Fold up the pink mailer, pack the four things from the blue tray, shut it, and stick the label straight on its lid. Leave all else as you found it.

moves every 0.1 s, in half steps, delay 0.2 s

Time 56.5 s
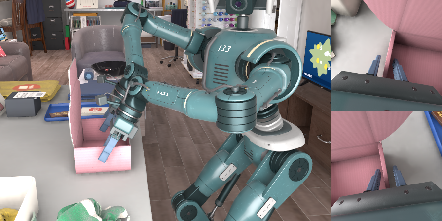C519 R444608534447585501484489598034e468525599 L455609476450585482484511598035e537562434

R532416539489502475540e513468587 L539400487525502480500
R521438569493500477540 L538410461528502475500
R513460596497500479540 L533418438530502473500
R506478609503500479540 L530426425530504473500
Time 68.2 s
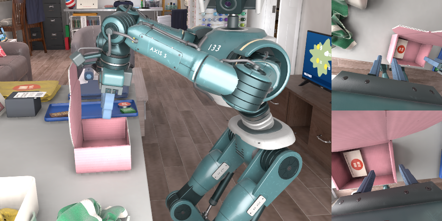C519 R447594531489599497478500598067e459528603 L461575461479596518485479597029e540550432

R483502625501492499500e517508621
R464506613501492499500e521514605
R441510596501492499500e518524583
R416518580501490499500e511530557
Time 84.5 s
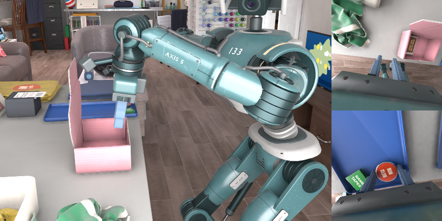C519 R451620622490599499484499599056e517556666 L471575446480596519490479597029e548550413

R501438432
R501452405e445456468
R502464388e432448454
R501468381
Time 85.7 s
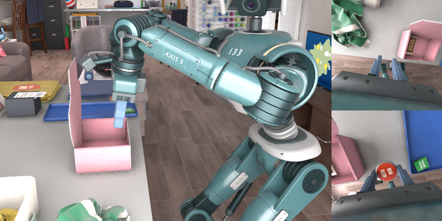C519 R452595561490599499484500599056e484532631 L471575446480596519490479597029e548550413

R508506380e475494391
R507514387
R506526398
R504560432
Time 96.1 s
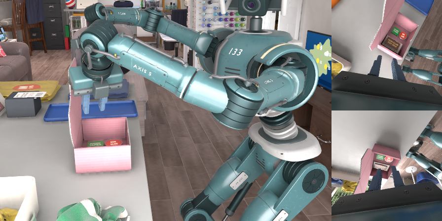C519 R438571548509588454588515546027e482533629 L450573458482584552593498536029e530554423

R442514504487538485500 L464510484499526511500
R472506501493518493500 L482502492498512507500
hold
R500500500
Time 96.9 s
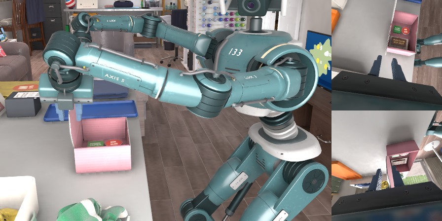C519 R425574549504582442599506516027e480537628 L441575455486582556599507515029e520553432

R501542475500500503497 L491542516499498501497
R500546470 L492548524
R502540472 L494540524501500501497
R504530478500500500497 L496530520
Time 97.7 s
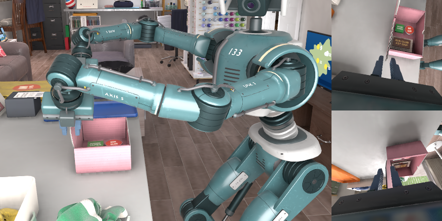C519 R426587541503582443598507516018e478541625 L439588461485582555598508516020e521560432

R503500500499502499500 L501500501501496499497
R508500500499518499497 L507500502501480499500
R517502501497538500500 L515500502501462499497
R524502500497554500497 L522502507503446500500e568514445
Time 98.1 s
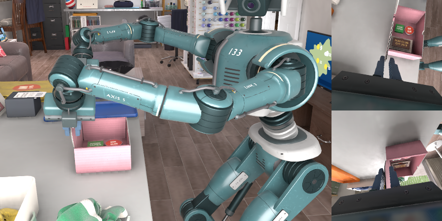C519 R427587541500581442599507510012e479541627 L440588462481582555597507523014e523562429

R528502499497564500500e534446529 L525502513504436502497e573506446
R529502496496564498497e531434510 L525502516506438500500
R526502490495558497500 L522502518506442500497
R520502490496556498497 L517502519504444499500
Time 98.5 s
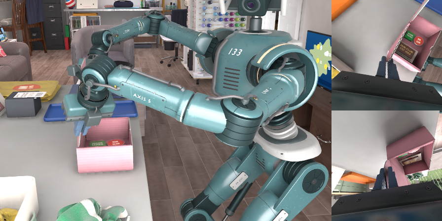C519 R432587541477580445596507471006e484534633 L445588463461580545581507558007e535563420

R520502490497556497500e507456472 L513502515503444500500
R519502488497558497500e493482471 L512500516504442502500
R516504485496560498500e481502466 L510500518504442502500e491508505
R515504481496564501500e472510453 L509502522504436502500e475514514
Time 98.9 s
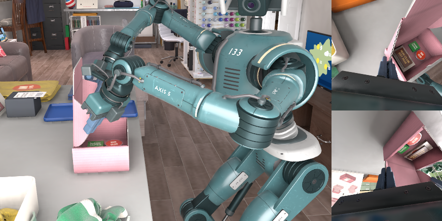C519 R437587538455578458572505431002e487522628 L449589469443578525546504589003e542562415

R516504475494574502507e469498423 L507504526504426504500e456508526
R516508475491574508500e473486401 L505506527505424512507
R514510477489564515500e480488403 L504510523506434519500
R514516485489546523500e486498418 L507514517503452527500
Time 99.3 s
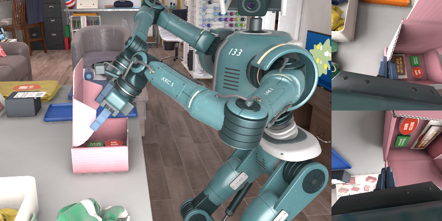C519 R440588533438576479534502406002e482522618 L451589475435576501503502600003e537564418

R514524495490524533500e488508438 L512522508497474535500
R517530504491508541500e487518450 L514526501492490542500
R515532505492502542500e485528450 L513528497490498543500
R511530506494498538500e486532451 L512526495491500538500
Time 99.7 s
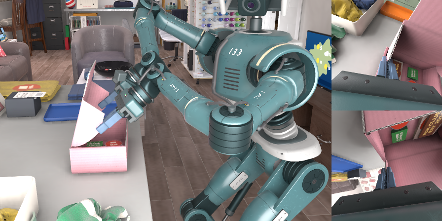C519 R444592530416554492508497400002e478522597 L454594478418555482476496597004e533572422

R507524507498494528500 L507522493491504529507
R504518507499496517500 L503514495492504518500
L500508494494500508500
R501506504500500500500
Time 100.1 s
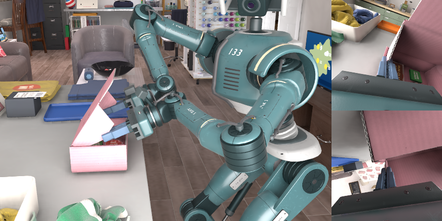C519 R446596531406532487512497401002e476528588 L456598478407533483480496598004e540578420

R501506504500500497500
hold
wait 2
R500502506502498493505 L499500496499500496512
R498500507505496490500 L502498496498504494500
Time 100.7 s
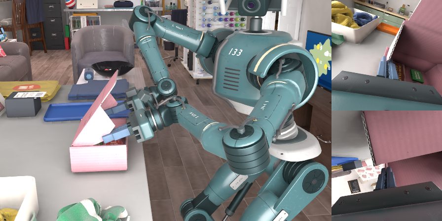C519 R446597531406531487512497401002e476528588 L456598478407532483481497598004e540579420

R498502507503496492500 L519496497495504494500
L536496498496502496500
R498504507 L541498501
L539498495499498499500
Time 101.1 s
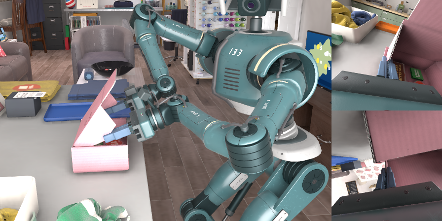C519 R447596531407534484517499401002e476526591 L459598478407535486485499599003e543577418

L531496472
L520490447499500499500e558472469
R492504512501508499505 L508478440491506492500e562450464
L495466435481514485500
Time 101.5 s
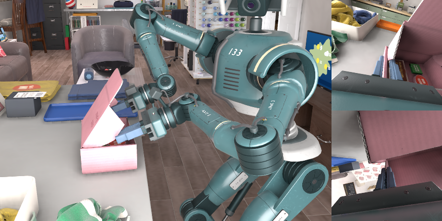C519 R448596530408535481519498402003e476526591 L466597476408536487486500599019e550575414

R483506532504516499505 L483452427470522476500
L474434419462530469540
R482512543508516500505 L457422428457534466540
R500502500500500500505 L506512510509490508500
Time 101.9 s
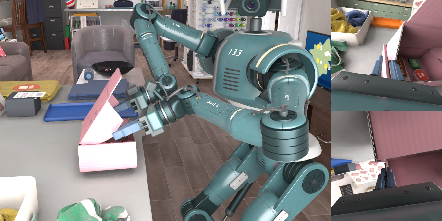C519 R449595526409535478522495402004e477526590 L463590471412548502511516598023e558562409

L529542530
R508496488500494500505 L526526533
R500496500 L504502507504498504495
L497500503
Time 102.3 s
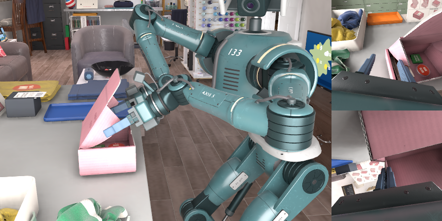C519 R448595526409535480520496402003e476527589 L463590470413549502512518598062e557563409

L499502501500500500495
L499500501500500500495
R501500499497498500505
L500500500500500500495
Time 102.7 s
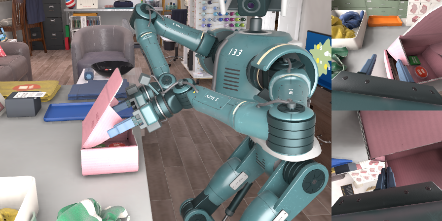C519 R448595526409535479521496402002e476526590 L464590471412548502511516598052e557564409

L500500500
L500500500500498500495
hold
L499500501500500500495
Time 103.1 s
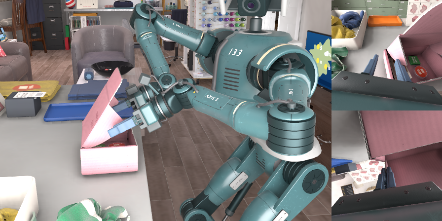C519 R448595526409535479521496402002e476526590 L464590470412548502511516598043e557564410

hold
L499500501500500500495
hold
L499500499500500500495
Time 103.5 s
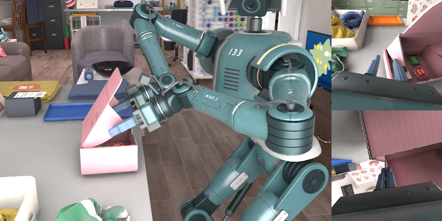C519 R448595526409535479521496402002e476526590 L464590471412548502511516598033e557564410

hold
L500500500500500500496
hold
hold
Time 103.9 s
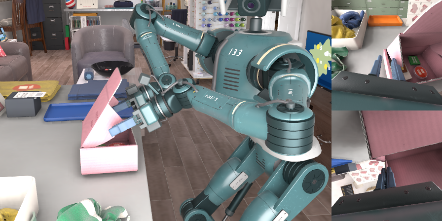C519 R448595526409535479521495402002e476526590 L463590471412548502511516598023e557564410

L504498475500500500540
R501504499500500500500 L509494447499502499500
R504506499503500500500 L507480427493508493500
R503508500503502500500 L497460422485516486532
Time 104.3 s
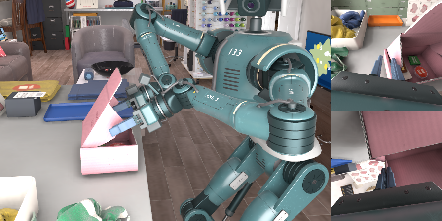C519 R448595526409535478521495402002e476527590 L464590467412548502511516598033e563563408

R501508501503502500500 L479442449474528477500
L464434484466538468500
R500508503 L453432510460548461500
L448432522454554458500e380434540
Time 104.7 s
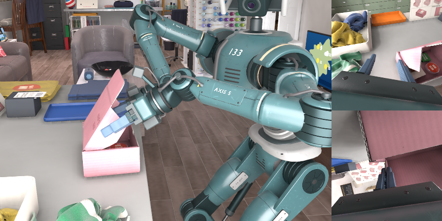C519 R449596525408534480521498402002e476527588 L461580453420560507528528592069e565555408

L448436535454554458500e375426558
L454442541456550459500e381428574
L468458566461544465500e396438582
L483478593470534473500e416448583
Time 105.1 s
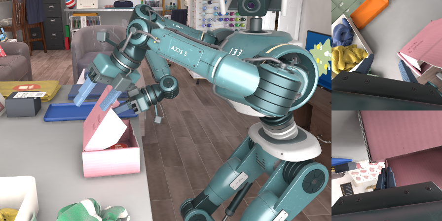C519 R449596525408534480521498402002e476527588 L450565459446584509570538560070e538540420

L492490609474528477500
L495494614477524480500
L497496599481520485500
L497498572487516488500
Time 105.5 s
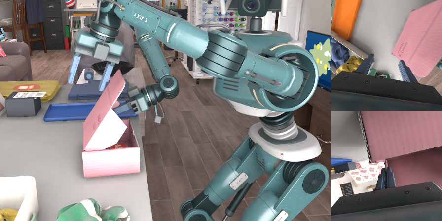C519 R449596525408534480521498402002e476527588 L447560480467594499590532531070e521530440

L498498540
L499500514499502499500
L500500500
hold
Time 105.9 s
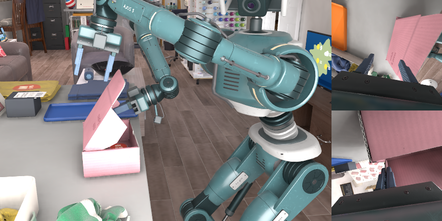C519 R449596526408534480521498402002e476527588 L446560493473596494594527520070e516528449

L500502500
L527516506
L559532512500498500500e521504463
L556538512500498494500
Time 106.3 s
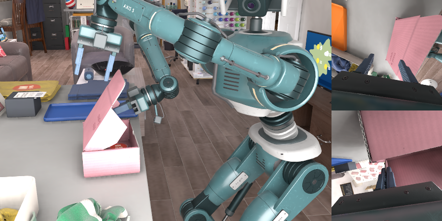C519 R449596525408534480521498402002e476527588 L447560493473596494594527520070e516528449

L536538508502500485500
L520544504504500475500
L511552501506500468500
L501556499508502466500
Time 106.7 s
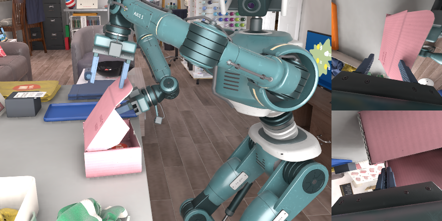C519 R450597526409535479521498402003e476528588 L457566495478597495595523521069e518530443

L495556497506502468482
L495548497504500472500
L497540497503500479473
L497528497500500497500
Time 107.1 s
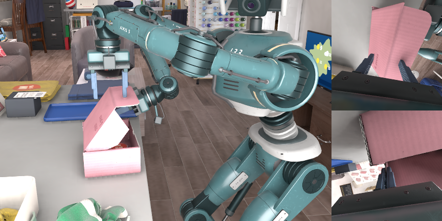C519 R449597526409536480521498402002e476528588 L459576496502600501598497521067e513536447

L496520498496500514484
L495512497496500520500e514492480
L496512498496500517500
hold
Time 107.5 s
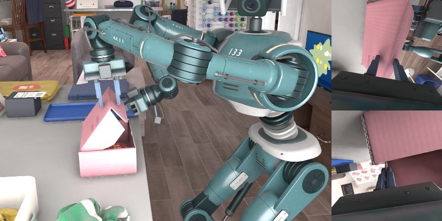C519 R449597526409536481520499402002e476528588 L458581495505600501598495521034e513538447

hold
hold
L497510500499498501490
hold
